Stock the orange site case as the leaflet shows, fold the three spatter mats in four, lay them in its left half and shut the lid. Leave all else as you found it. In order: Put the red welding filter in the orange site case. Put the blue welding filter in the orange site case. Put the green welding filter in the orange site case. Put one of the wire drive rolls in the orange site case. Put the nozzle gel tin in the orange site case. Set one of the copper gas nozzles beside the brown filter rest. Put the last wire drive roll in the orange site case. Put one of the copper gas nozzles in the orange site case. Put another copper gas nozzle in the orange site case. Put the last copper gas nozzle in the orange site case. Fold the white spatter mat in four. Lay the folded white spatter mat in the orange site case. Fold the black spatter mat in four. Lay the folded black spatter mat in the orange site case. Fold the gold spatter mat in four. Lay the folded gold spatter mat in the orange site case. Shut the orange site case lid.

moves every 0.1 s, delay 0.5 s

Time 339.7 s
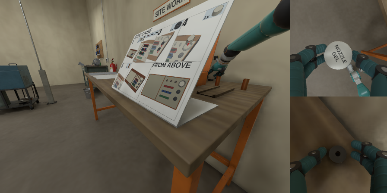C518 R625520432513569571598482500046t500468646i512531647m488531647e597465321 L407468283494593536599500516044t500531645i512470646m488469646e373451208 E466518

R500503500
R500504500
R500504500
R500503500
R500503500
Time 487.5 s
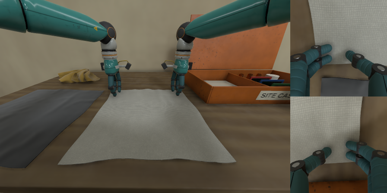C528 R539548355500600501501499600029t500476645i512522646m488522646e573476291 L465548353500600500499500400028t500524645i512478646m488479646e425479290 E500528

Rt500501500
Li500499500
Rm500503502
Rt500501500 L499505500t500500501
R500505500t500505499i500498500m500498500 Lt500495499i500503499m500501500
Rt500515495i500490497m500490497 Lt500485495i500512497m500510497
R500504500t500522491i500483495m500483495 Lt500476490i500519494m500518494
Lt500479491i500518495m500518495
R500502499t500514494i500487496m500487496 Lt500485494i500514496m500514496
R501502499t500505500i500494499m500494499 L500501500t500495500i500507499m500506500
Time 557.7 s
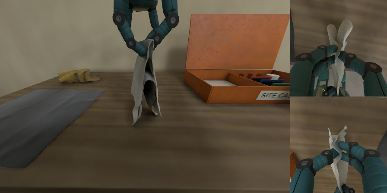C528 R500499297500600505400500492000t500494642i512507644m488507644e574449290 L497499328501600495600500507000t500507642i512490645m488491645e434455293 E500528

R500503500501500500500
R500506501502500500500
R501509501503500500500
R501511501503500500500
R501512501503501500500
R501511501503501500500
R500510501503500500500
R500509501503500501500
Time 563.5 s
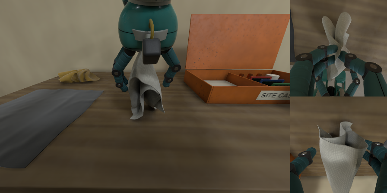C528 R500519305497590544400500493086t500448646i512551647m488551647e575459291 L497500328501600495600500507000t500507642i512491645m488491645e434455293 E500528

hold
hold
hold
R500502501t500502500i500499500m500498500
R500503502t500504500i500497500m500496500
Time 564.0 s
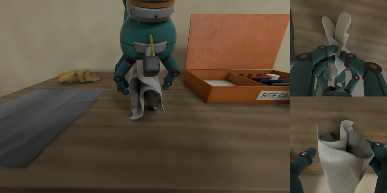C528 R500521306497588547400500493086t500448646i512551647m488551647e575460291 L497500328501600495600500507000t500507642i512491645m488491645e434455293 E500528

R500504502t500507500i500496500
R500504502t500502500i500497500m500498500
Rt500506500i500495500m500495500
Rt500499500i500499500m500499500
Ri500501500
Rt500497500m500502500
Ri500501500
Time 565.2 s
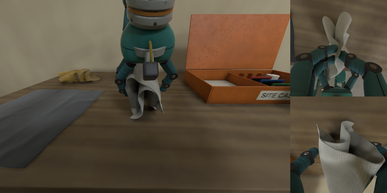C528 R500523307497588547400500493077t500452646i512547646m488547647e575462291 L497500328501600495600500507000t500507642i512491645m488491645e434455293 E500528

Rt500512500i500488500m500488500
Ri500495500m500495500
Ri500495500m500495500
Rt500508498i500493499m500493499
Rt500517496i500485498m500485498
Rt500522494i500482496m500482496
Rt500516496i500486497m500486497
Rt500519494i500483496m500483496
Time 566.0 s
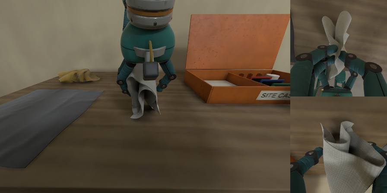C528 R500523307497588547400500493057t500463646i512538647m488538647e575461291 L497500328501600495600500507000t500507642i512491645m488491645e434455293 E500528

Rt500516495i500485497m500485497
Rt500513496i500486497m500486497
Rt500510497i500489498m500489498
Rt500512496i500488497m500488497
Rt500513495i500488496m500487496
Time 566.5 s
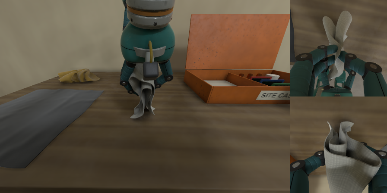C528 R500523307497588547400500493016t500485640i512519643m488519643e575461291 L497500328501600495600500507000t500507642i512491645m488491645e434455293 E500528

Rt500515493i500486494m500486494
Ri500485494m500485494
Rt500516492
hold
Ri500485493m500484493
Rt500517491i500484493
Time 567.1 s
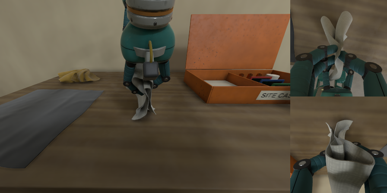C528 R500523307497588547400500493001t500492641i512510644m488511644e575461291 L497500328501600495600500507000t500507642i512491645m488491645e434455293 E500528

R500499500
R500496499498500500500 L500499501
R500493498496500500500 L500498502
R500491497495500500500m500483493 L500497502
R500491496495500500500 L500497502
R500490496495500499500m500483492 L500497502
R500490496494500499500i500484493e499490500 L500498501
R499490496494500500500 L500498501
R500490497494500500500 L500497502
R500489497495500499500t500518491i500483492m500483492 L501496502499499500500
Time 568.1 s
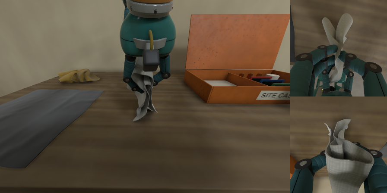C528 R500521306497590544400500493001t500493642i512510645m488511645e575460291 L497499329500600495600500507000t500507642i512491645m488491645e434454293 E500528

R500490497495500499500 L501497501
R500490497495500500500 L500498501
R500490498494500500500t500518490m500482492 L499498502
R500489499494500499500 L500497502
R499489499495500499500 L500497502
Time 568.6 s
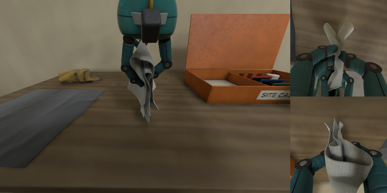C528 R500515304497594533400500493000t500492642i512510645m488510645e575456291 L497497330501600495600500507000t500507642i512491645m488491645e435453293 E500528

R499489499495500500500 L500497502499500500500
R500489500495500500500m500482491 L500497502i500517492
R500489501494500499500 L500497501
R500490500494500499500 L500498501
R499490500495500500500 L500498502499500500500
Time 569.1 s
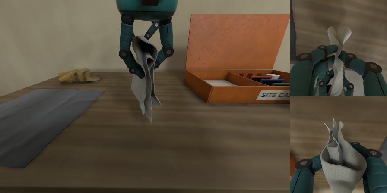C528 R500510302498597524400500493000t500493642i512510645m488511646e575453291 L497496331501600494600500508000t500507642i512491645m488491645e436453293 E500528

R499490500496500500500 L500498502
R500491500496500500500 L500498501e501494499
R500493500497500499500 L500498501e500492499
R500495500498500499500 Lm500516493e500492499
hold
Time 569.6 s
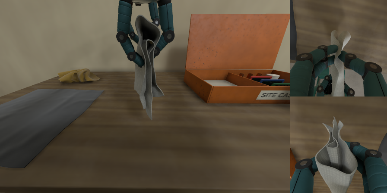C528 R500504302499599513400500493000t500493642i512510645m488510646e574451291 L497494332500600493600500508000t500507642i512491645m488492645e437452293 E500528

hold
hold
hold
hold
hold
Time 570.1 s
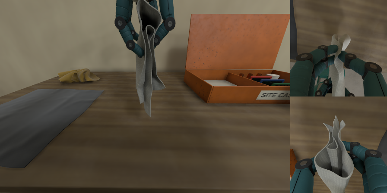C528 R500500302500600507400501493000t500493642i512510645m488510646e573450291 L497493332500600492600500508000t500507642i512491645m488492645e438449292 E500528

hold
hold
hold
hold
hold
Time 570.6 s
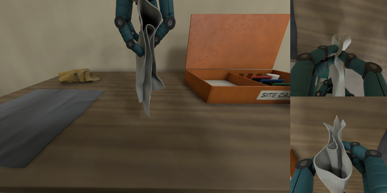C528 R500500302500600506400501493000t500493642i512510645m488510646e573449291 L497494332500600492600500508000t500507642i512492645m488492645e438449292 E500528

hold
hold
hold
hold
hold
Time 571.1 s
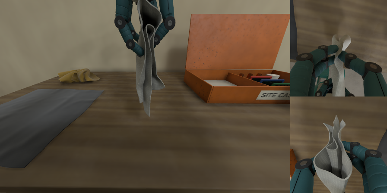C528 R500500302500600506400501493000t500493642i512510645m488510646e573449291 L497493332500600492600500508000t500507642i512492645m488492645e438449292 E500528

R500498500 L500498500
R500490499e499500497 L500489499e502490496
R499480499501500500500e497498493 L500478499502500500500e505479489
R499474499502500500500e496493487 L500472499e509471483
R500479498e496494484 L500479499e514474481
R500490500499500500500e496501486 L500491500499500500500e516484483
R500502502498499500500e496512492 L500505502498500500500e513497491
R500507502498499500500e497514499 L500511503498500500500
R500504501499500500500
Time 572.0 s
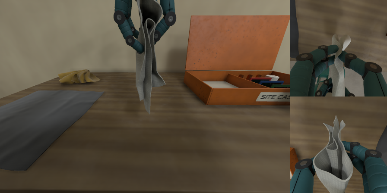C528 R500498301500600507400501493000t500493642i512510645m488510646e572452289 L497491332500600493600500508000t500507642i512492645m488492645e439447290 E500528

hold
hold
hold
hold
hold
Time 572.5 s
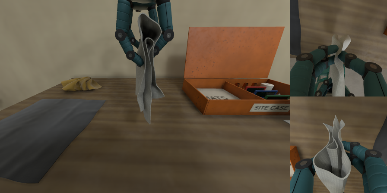C528 R500504301500600505400500492000t500493642i512510645m488510646e570465283 L497499331500600491600500508000t500507642i512492645m488492645e446451283 E500528

hold
hold
hold
hold
hold
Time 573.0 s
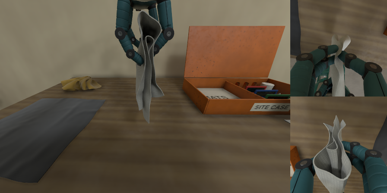C528 R500504301500600506400500492000t500493642i512510645m488510646e570464283 L497497331500600491600500508000t500507642i512492645m488492645e445451283 E500528

R502499501501497500500 L499500501500497500500
R504499502501494500500e506493499 L497500501501494500500
R506500503501492500500e509488498 L496500501501491500500
R508500504502489500500e510491497 L495499501502489500500
R508499504502487500500e510497498 L496499501502488499500
R508499504502487500500e509499498 L496500501502488499500
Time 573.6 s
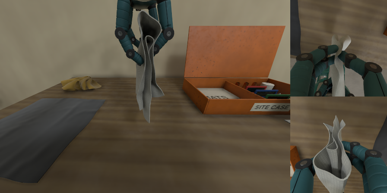C528 R500503301500600506400500492000t500493642i512510645m488510646e570464283 L497497331500600491600500508000t500507642i512492645m488492645e445451283 E500528

R508500505502488500500 L495501501502487500500
R508499506503488499500 L495499501502487500500
R508500506502488499500 L496500500502488499500
R508500506502487499500 L496500500502488499500
R508500506502487499500t500518490 L496499500502487499500
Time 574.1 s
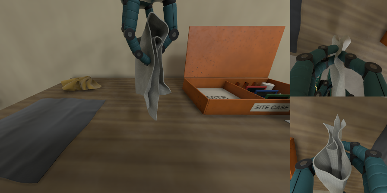C528 R503503303499600508403501475000t500493642i512510645m488510646e574461282 L496497332502600495597499525000t500507642i512492645m488492645e441451283 E500528

R508500506502488499500 L496500500502487499500
R507500507502488499500 L496500499501488499500
R507499507503487499500 L496500499501488499500
R507499507503487499500 L497500499502488499500
R507500508502488499500 L497499498502488499500
